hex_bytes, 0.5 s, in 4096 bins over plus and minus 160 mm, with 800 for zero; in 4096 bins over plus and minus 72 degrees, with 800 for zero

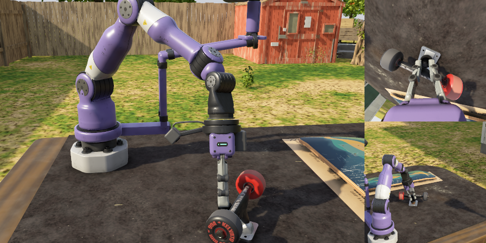R 75 313 530, 3 96 -29, 10 29 95, 16. Camera 371, 0 30 95, 100 0 0

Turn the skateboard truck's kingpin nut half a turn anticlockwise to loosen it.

7C47B57807B37FD870AF3
